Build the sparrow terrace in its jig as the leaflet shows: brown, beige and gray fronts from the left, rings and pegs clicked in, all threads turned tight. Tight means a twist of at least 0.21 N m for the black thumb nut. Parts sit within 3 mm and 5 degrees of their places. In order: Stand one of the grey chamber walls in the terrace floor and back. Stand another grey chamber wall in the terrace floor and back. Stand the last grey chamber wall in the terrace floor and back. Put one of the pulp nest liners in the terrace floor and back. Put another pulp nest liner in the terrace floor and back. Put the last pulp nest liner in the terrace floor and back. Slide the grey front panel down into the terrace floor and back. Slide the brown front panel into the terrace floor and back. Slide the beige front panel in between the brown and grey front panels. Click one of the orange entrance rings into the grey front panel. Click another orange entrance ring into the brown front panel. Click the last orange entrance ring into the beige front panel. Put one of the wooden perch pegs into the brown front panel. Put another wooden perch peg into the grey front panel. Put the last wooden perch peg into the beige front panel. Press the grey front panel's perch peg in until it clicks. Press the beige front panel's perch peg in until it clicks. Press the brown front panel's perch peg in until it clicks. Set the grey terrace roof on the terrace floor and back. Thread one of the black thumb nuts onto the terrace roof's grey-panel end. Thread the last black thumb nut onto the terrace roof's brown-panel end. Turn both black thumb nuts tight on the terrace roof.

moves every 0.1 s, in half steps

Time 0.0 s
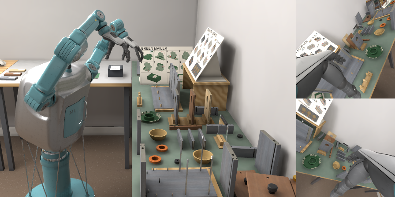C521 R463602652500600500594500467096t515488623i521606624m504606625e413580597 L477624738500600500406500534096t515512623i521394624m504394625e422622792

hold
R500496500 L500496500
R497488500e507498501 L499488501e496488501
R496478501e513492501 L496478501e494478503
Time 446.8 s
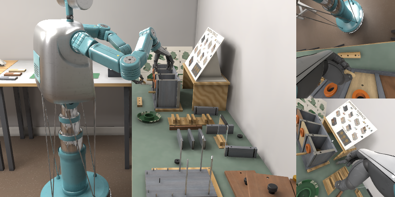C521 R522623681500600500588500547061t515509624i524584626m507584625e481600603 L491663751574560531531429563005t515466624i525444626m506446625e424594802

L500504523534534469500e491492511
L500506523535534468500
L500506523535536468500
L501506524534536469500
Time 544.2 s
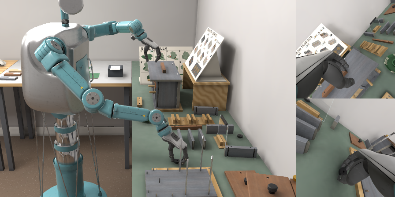C521 R536695561500600500589500454022t515527625i524564625m506564625e443630574 L508623730500600500401500510037t515479625i522427625m504428626e439585791

Rt502527491i498487496m499488495
R500490500t502526491i498486496m499487495
R500474500
R501454499
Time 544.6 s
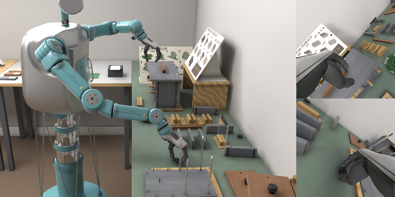C521 R536694561500600500589500454019t516529624i524563626m506563625e442631573 L508623730500600500401500510037t515479625i522427625m504428626e439585791

R500442500i497487495
R500444500
R500454500
R500470500
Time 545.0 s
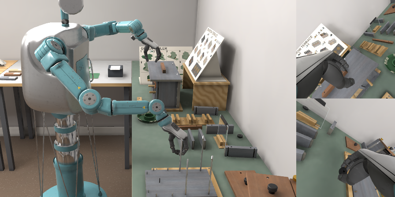C521 R536682561500600500589500454019t516529624i523563625m505563625e441629570 L508623730500600500401500510037t515479625i522427625m504428626e439585791

hold
hold
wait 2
Lt500503501i500495501m500498500
Lt499513501i501485502m500490501
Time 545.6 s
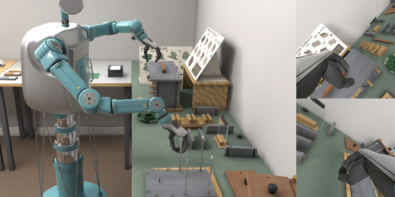C521 R536680561500600500589500454019t516529624i523563625m505563625e441629569 L508623730500600500401500510037t515479625i522427625m504427626e439585791

Lt500524500i502474500m501478501
Lt500528498i502474498m502471500
Lt500522498i501484498m502476499
Li501491498
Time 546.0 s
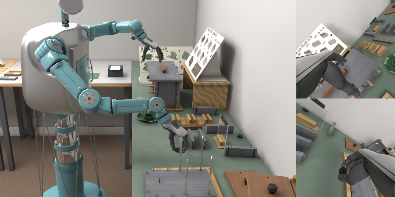C521 R536680561500600500589500454019t516529624i523563625m505563625e441629569 L508623730500600500401500510095t515508624i524397625m506399627e439585791

Li500497499m501495499
hold
R500494500 L500500503500498500500t500493501i500502500m500502499
R500474500 L499504518499488499500t500487501i500508501m500508499
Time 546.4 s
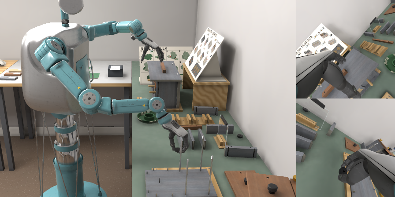C521 R536680561500600500589500454019t516529624i523563625m505563625e441629569 L508623730500600500401500510096t515512623i524395624m506394626e439585791

R493450501 L494508537497476497500t500484501i500513501m500511500
R475432508500494500500t501526491e476494462 L493510555497464497500t500487500i500514500m500513500
R452426517500488500500 L491512568499456496500t500488500i500512500m500513500
R438426520500486500500 L490514572499454496500t500486500i500512500m500512500
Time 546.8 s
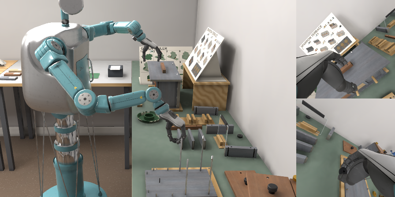C521 R531667562500600500591499458019t515529624i523563625m505563625e436628562 L507625741503600499401502486068t515493624i524411625m506409625e433586793

R432426523501484501500 L491512568497456494500t500491500i500513500m500512500
R432426523501484501500 L494510557497464497500t500494500i500511500m500512500
R433426524501484501500 L497508540499474499500t500497500i500505500m500505500
R433426524501484501500 L499504521i500503500m500505500
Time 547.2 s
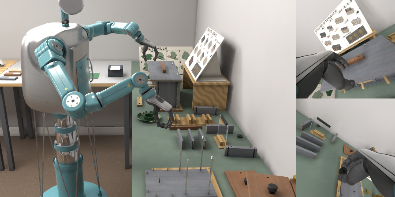C521 R517651567501600500595499468019t515529624i523563625m505563625e428627553 L505627753506600498408504461045t515484624i524424625m506423625e427586796

R432428523501482501500 L499500507501496499500t500497500m500503500
R432426523501482501500 Lt501491499i500506499m500506499
R432426523500484503500 L499500499500500500500t500499500i500501500m500501500
R435428523500484503500
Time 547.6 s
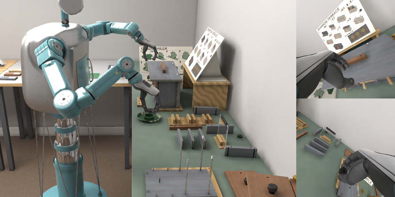C521 R504638571501600500598499479019t515529624i523563625m505563625e422623547 L505627754506600498409505459036t515478624i524428625m506427625e427586796

R438432523501484501500
R449444517501488501500
R463460511500492500500 Li500499500
R482478507
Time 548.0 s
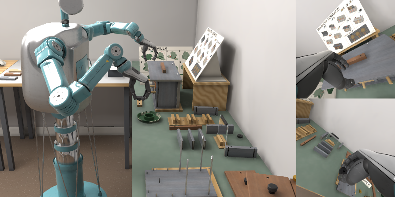C521 R492624576501600500599499489019t515529624i523563625m505563625e420619543 L505627754506600498409505459040t515481624i524426625m506426625e427586796

R494492503
hold
Rt500526491
hold
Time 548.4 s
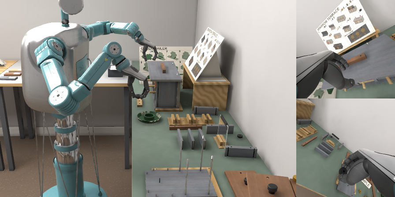C521 R491623576501600500599499489019t515529624i523563625m505563625e420618543 L505627754506600498409505459041t515481624i524426625m506426625e427586796

B502499497
B507495489
B515489478
L504500496 B523483466
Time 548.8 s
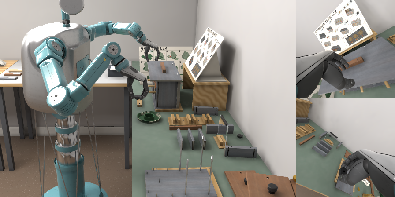C521 R491623570501600500599499486019t514529624i523563625m505563626e419618539 L511627748506600498408505462041t515481624i524426625m506426625e434586792

B530477455
B536472446
B541468439
B545465432
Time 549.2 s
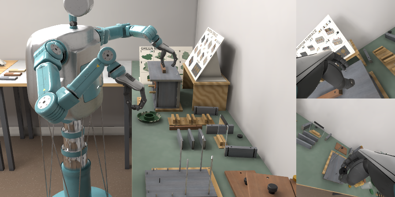C521 R488623540501600500595499470019t514529624i523563625m505563626e412618522 L536627712506600497403505477041t515481624i524426625m506426625e467586768

B547462427
B549460425
Rt503525491m500487494 B549460424
B548460425
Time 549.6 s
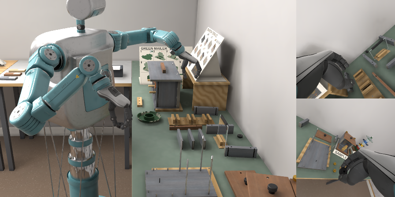C521 R475623499501600500586499449019t514529624i523563625m505563625e397618499 L562627655505600496400505500041t515481624i524426625m506425625e507586726

B547462428
B544465433
B540469439
B535473447
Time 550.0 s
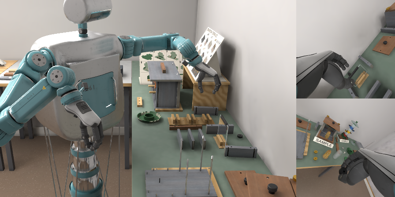C521 R458624469501600500575499434019t514529624i523563625m506563625e379618481 L572627606504600495402504519041t515481624i524426625m506425625e535586681

B529478456
B522483467
B514489478
B507495490
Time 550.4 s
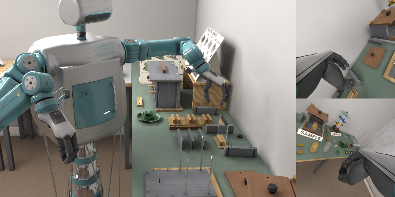C521 R443624450501600500566499425019t514529624i523563625m506563625e368618474 L574627570503600495405505532041t515481624i524426625m506425625e545586655

hold
hold
hold
hold
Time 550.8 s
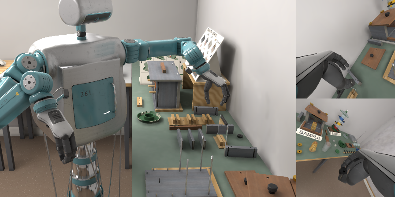C521 R443623450501600499565499424019t514529624i523563625m506563625e368618474 L574627571503600494405505532041t515481624i524426625m506425625e545586655

L514500517499484499500
L531500540496468499500
L544500558494454500500
L551500568493446499500
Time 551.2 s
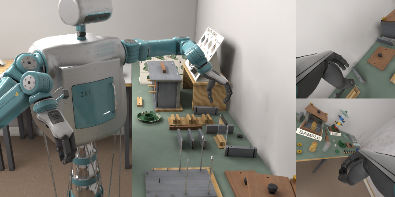C521 R443623450501600499565499424019t514529624i523563625m506563625e368618474 L579627577505600493401506512041t515481624i524426625m506425625e544585657

L555500572493442499500
L555502572493440499500
L554512574494440497500
L554526574496440499500
